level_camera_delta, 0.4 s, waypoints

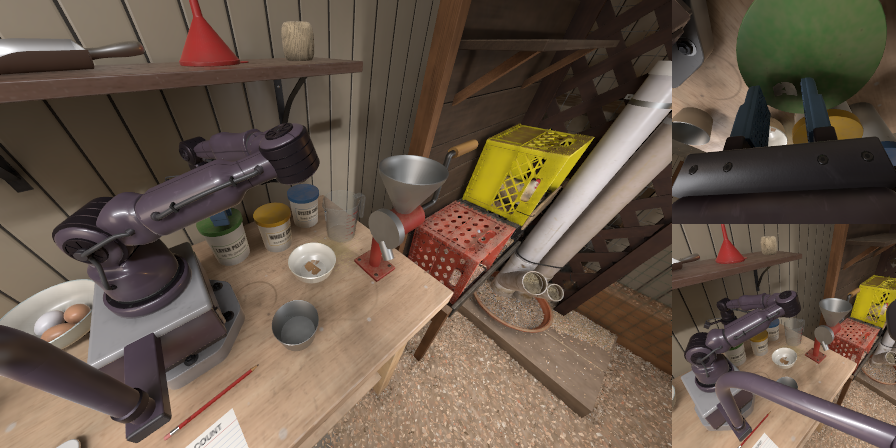R -309 369 484, 0 100 0, -21 0 98, 33. Camera 537, 0 63 77, 100 0 0

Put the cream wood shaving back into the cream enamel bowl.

R500512501500500500500
